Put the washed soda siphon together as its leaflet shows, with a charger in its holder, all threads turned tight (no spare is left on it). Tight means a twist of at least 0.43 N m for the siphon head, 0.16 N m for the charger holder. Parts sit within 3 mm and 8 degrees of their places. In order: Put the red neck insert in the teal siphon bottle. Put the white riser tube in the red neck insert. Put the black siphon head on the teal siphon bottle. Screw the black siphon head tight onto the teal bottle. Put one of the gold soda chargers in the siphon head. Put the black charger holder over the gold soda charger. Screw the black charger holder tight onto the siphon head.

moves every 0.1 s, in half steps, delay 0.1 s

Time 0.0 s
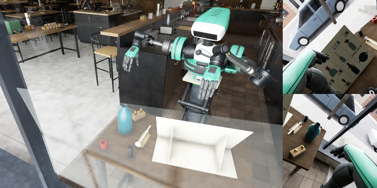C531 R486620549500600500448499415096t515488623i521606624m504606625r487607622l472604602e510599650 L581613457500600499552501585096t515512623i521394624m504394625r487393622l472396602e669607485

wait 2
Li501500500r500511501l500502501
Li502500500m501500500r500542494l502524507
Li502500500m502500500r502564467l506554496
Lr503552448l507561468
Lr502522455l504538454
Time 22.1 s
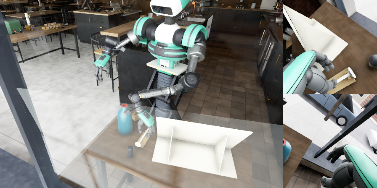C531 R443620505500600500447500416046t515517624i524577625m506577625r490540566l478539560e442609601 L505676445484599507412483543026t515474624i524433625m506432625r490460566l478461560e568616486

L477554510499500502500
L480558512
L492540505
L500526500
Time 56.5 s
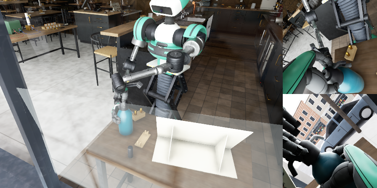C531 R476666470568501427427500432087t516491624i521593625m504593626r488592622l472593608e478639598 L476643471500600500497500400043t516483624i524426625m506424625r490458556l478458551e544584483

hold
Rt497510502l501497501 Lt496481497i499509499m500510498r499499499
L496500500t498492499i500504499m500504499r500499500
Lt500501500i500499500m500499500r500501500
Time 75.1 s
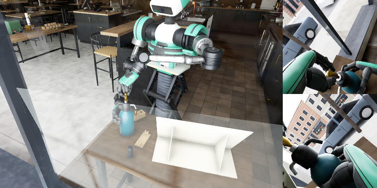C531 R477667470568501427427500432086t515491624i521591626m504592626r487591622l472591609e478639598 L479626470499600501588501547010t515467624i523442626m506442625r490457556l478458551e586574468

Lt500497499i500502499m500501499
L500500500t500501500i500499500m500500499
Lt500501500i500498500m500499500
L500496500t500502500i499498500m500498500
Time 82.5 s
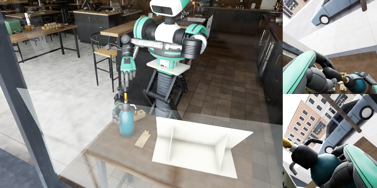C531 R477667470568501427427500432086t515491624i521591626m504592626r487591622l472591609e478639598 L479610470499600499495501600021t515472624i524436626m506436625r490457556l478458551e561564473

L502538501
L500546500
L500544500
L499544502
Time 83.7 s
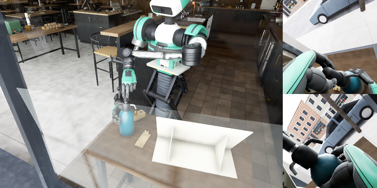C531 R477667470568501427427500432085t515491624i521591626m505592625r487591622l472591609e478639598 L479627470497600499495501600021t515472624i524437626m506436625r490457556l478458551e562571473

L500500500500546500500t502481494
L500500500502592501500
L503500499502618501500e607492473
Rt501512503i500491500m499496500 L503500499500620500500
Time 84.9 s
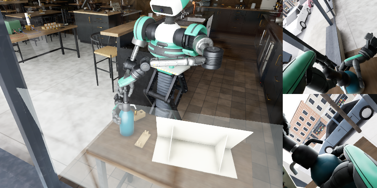C531 R477667470568501427427500432086t515490624i521591626m504592625r487591622l472591609e478639598 L479627470501600503596500472021t515472624i524436626m505436625r490457556l478458551e584574468

L497500501500610500500
L497500501500618500500e393520521
L497500501500620500500
L497498501500622500500
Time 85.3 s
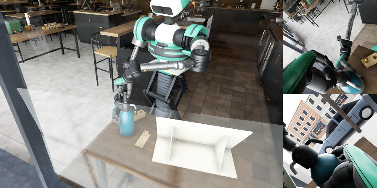C531 R477667470568501427427500432086t515491624i521591625m504592625r487591622l472591609e478639598 L479627470501600501549500413021t516472624i524436626m505436625r490457556l478458551e565578472

L499500504501622498500
L499498504499592497500
L500498504499548497500
Lt500481494i498511497
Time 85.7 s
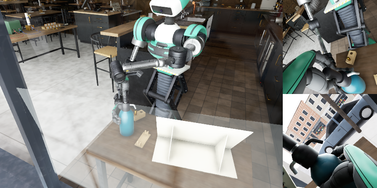C531 R477667470568501427427500432086t515491624i521591625m504592625r487591622l472591609e478639598 L478627470502600500489500401021t516472624i524436626m505436625r490457556l478458551e544577482

hold
hold
L500498500t500487496i499508498m500505498
Lt500496499i500502499m500502499
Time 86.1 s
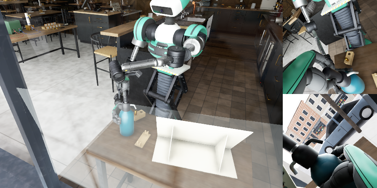C531 R477667470568501427427500432086t515491624i521591625m504592625r487591622l472591609e478639598 L479627470502600500489500401021t515472624i524436626m505436625r490457556l478458551e544577483

L500496500499500502500t500501500i500499500m500499500
L502496501500492506500t500501500i500498500m500498500e522494481
L503496499500456506500t500501500i500498500m500498500
L503496499501414503500t500502500i500497500m500497500
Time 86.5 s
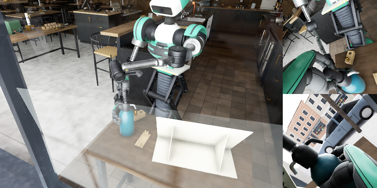C531 R477667470568501427427500432086t515491624i521591625m504592625r487591622l472591609e478639598 L478627470500600499499499400026t515474624i524434626m505434625r490457556l478458551e549576479

L504498500502388501500t500503500i500496500m500497500e631506439
L504498501501382503500
L502498501501382503500
L499498502501384503500t500499500i500499500m500499500r500502504l500502504e609480480
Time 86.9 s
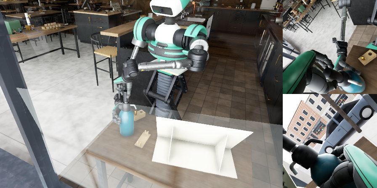C531 R477667470568501427427500432086t515491624i521591625m504592625r487591622l472591609e478639598 L479627470500600499569499428032t515477624i524430626m505431625r490457556l478458551e574577469

L499498502501392503500t500499500r500501504l500501503
L501498503501402503500m501499500r500502507l501502506
L500498500501410503500i499500499
L500498500499412502500r499500504l500500503
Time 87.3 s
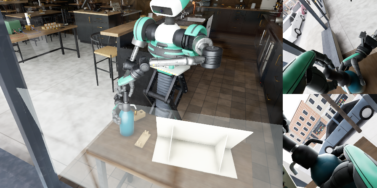C531 R477667470568501427427500432086t515491624i521591625m504592625r487591622l472591609e478639598 L479627470500600500599500489031t515476624i524430626m506430625r490459563l479461557e587570468

L499500502500414500500r500500502l500500502e502492501
L499500502500406500500r500500502l500500502e485516501
L499500502500394500500
L498500499500384500500
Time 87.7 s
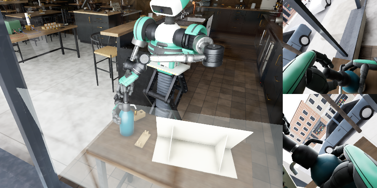C531 R477667470568501427427500432086t515491624i521591625m504592625r487591622l472591609e478639598 L479627470499600500586500551032t515476624i523430625m506430625r490459565l478461559e585571468

L497500501498384499500t500499500m500501500r500500501
L498498499498414499500t500495500i500506500m500505500e432498510
L500498500496456499500i500509500
Lt500495500i500504500m500505500
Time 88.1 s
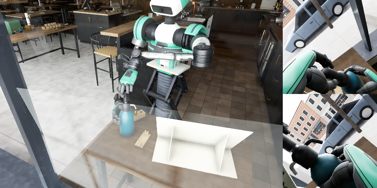C531 R477667470568501427427500432086t515491624i521591625m504592625r487591622l472591609e478639598 L479626470498600499543501590025t515473625i523434625m506433625r490459566l478461559e573571470

L502500501501500498500t499500500i500502500m500501500
L500502500501532498500t500493498m500503499r500500499
L500502500501576498500t501486496i499505498m499506497r500500497l501500498
L502502501500606500500t502480494i499508498m499509497e575500490
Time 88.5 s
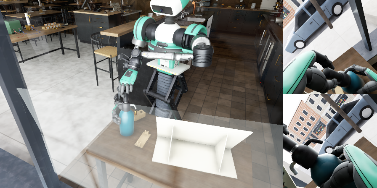C531 R477667470568501427427500432086t515491624i521591625m504592625r487591622l472591609e478639598 L479627470500600500562500579022t516472624i523435625m506434625r490459565l479461559e578571469

Rr501497500 L504500500500616500500r500500497l501500497
L503500499501610503500i499508498r500500497e548496497
L499498497501600503500t500482495m500508497l501500498
L496500499501594503500r500500497l500500498
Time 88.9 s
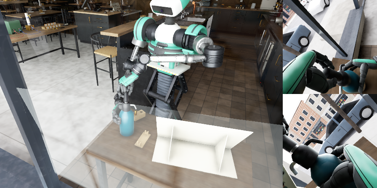C531 R477667470568501427427500432086t515491624i521591625m504592625r487592622l472591609e478639598 L479627470500600499599500516021t516471624i523436625m505435625r490459561l479461556e587571468

L498500499501592503500
L498500499501594503500r500500497l500500498e465520501
L500500500500600500500
L498500499500610500500r500499498l500499498
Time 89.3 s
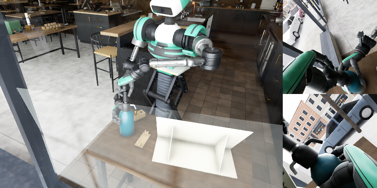C531 R477667470568501427427500432086t515491624i521592625m504592625r487592622l472591609e478639598 L479627470499600499589500454021t516471624i523436625m505435625r491460558l479461554e582575468

L497500501502616501500
L497500501502618501500e379510530
L497500503500618500500t499483494r499499499l500499499
L499500502500618500500
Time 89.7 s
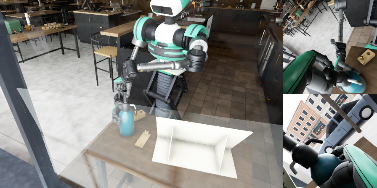C531 R477667470568501427427500432086t515491624i521592625m504592625r487592622l472591609e478639598 L479627469499600500529500404021t516471624i523436625m505435625r490459557l479459552e560578473

L499498504501592498500
L500498504501548498500t498483495i499509497m501508497r500499499l500499499
hold
hold
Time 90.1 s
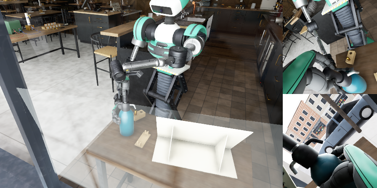C531 R477667470568501427427500432086t515491624i521592625m504592625r487592622l472591609e478639598 L479627470499600501489500401021t515471624i524436625m506435625r490458556l478458551e547577481

hold
Lt500487497i499505499m500506498
L497496501t500496499i500501499m500502499
L497498501t500501500i500499500m500499500
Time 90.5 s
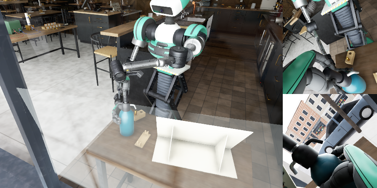C531 R477667470568501427427500432086t515491624i521592625m504592625r487592622l472591609e478639598 L479627470499600500489500401022t515472624i524436625m507435625r490457556l478458551e546577481

L500500500500494500500t500501500i500499500m500499500
L502502501500456500500t500502500i500498500m500498500e552502466
L503500499500414500500t500502500i500497500m500497500
L504500500500388500500t500502500i500497500
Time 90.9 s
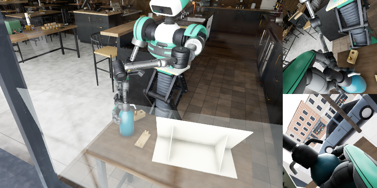C531 R477667470568501427427500432086t515491624i521591625m504592625r487592622l472591609e478639598 L478627470500600500517500401027t515475625i524433625m507432625r490457556l478458551e555577476

L504498500502382501500t500502500e632500453
L502498501501382503500r500500501l500500501
L499498502501384503500r500501502l500501502
L499498504501392503500i500499500r500501504e586470488
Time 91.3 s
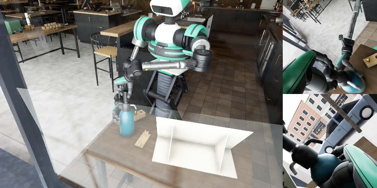C531 R477667470568501427427500432086t515491624i521591625m504592625r487592622l472591609e478639598 L479627470500600499582499443031t515477624i524432625m507431625r490458557l478458552e579576469

L501498503501400503500r500503504l501502505
L502498501499406502500r500501506l501501504
L499498502499408502500t500499500l500500503
L499500502499408502500r500499503l500500502e506498500
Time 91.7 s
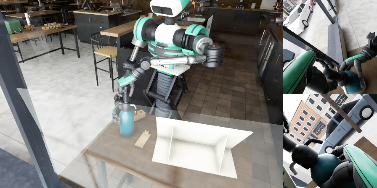C531 R477667470568501427427500432086t515491624i521591625m504592625r487592622l472591609e478639598 L479627470500600500600500506031t515477624i524431625m507431625r490460563l478460556e587569468

L499500502500400500500r500500502l500500502e487522499
L500500500500390500500r500500502
L498500499500384500500
L498498499498388499500t500497500i500501500m500502500r500500501l501501501
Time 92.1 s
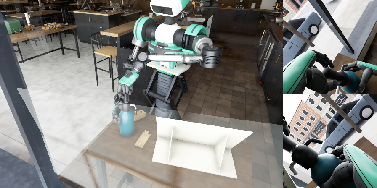C531 R477667470568501427427500432086t515491624i521591625m504592625r487592622l472591609e478639598 L479627470499600500571501570031t515476624i524431625m507431625r490459565l478460558e581572468

L498498499498422499500t500495500i500504500m500505500
L500498500t500495500
L502498501499492497500t500498500i500504500m500505500
L502500501499504497500t500500499i500504500m499500499e500492500
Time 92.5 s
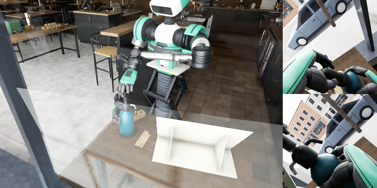C531 R477667470568501427427500432086t515491624i521591625m504592625r487591622l472591609e478639598 L479626470499600499543501590025t515473625i524434625m507434626r490460566l479461559e573572469

L500502500501540498500i500504500e530492495
L500502500500582500500t500495499i499500500m500503499
L503502499500608500500t501487498i499502499m500507499r500500498l500500499
L504498500500612500500t501481495i499505498m500510497r500500497l500500497e564502495
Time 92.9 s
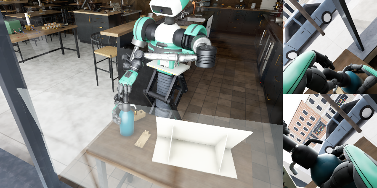C531 R477667470568501427427500432086t515491624i521591625m504592625r488591622l472591609e478639598 L479627470500600499578501562022t516472624i524436625m506434625r490460566l479461559e582572468

L503498499502606501500t500481494i499508497m499511496e546492498
L499498497501598503500r500500497l501500497
L499498497501592503500t498483495r500500497l501499498
L498500499501592503500m500511496l501499498
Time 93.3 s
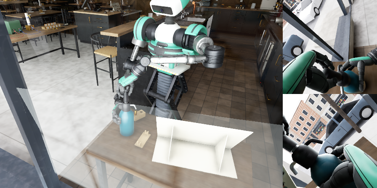C531 R477667470568501427427500432085t516491624i521591625m504592625r487591622l472591609e478639598 L479627470500600499600500499020t517470624i524437624m505435625r490460562l479461555e587572468

L500498500501594503500r500500497l500500498e463522501
L498500499502602501500
L498500499500610500500t497483495i499506499r500499497l500500498
L497500501502616501500e398514520
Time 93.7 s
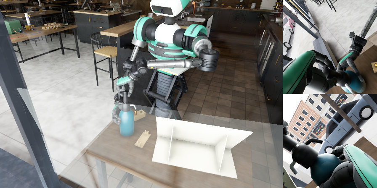C531 R477667470568501427427500432085t516491624i521592625m504592625r487591622l472591609e478639598 L479627470500600499577500436020t517471624i524437624m505435625r490460559l479460553e577577469

L497500501502618501500
L497500501500620500500r499499498l500499499
L499500502500618500500
L499498504500586500500
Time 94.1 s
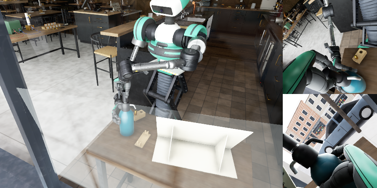C531 R477667470568501427427500432085t516492624i521592625m504592625r487591622l472591609e478639598 L479627469499600500507500400020t517471624i524438625m505435626r490458557l479459552e553577477

L499498504501542498500t497483494r500498499l500499499
L501498503501512498500
hold
Lt496484495i499505498
